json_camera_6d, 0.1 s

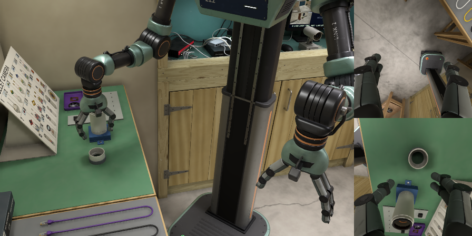R -281 44 1216, -4 83 55, -89 22 -39, 76, tips 0 -48 146, 12 45 147, -12 45 147. L 251 171 752, -3 85 53, -81 -33 49, 126, tips 0 75 145, 12 -74 147, -12 -74 147. Base. Camera 1627, 3 -85 -53
{"right": {"position": [-0.281, 0.044, 1.216], "rotation": [0.445, 0.509, -0.737, -0.895, 0.218, -0.389], "gripper": 0.076, "thumb": [0.000, -0.048, 0.146], "index": [0.012, 0.045, 0.147], "middle": [-0.012, 0.045, 0.147]}, "left": {"position": [0.251, 0.171, 0.752], "rotation": [-0.589, 0.418, -0.692, -0.808, -0.331, 0.488], "gripper": 0.126, "thumb": [0.000, 0.075, 0.145], "index": [0.012, -0.074, 0.147], "middle": [-0.012, -0.074, 0.147]}, "base": [0.000, 0.000, 0.000]}

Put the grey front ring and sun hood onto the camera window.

{"right": {"position": [-0.278, 0.079, 1.207], "rotation": [0.678, 0.413, -0.607, -0.734, 0.345, -0.585], "gripper": 0.074, "thumb": [0.000, -0.047, 0.146], "index": [0.012, 0.042, 0.147], "middle": [-0.012, 0.043, 0.147]}, "left": {"position": [0.251, 0.172, 0.752], "rotation": [-0.589, 0.418, -0.692, -0.808, -0.331, 0.487], "gripper": 0.126, "thumb": [0.000, 0.075, 0.145], "index": [0.012, -0.074, 0.147], "middle": [-0.012, -0.074, 0.147]}, "base": [0.000, 0.000, 0.000]}
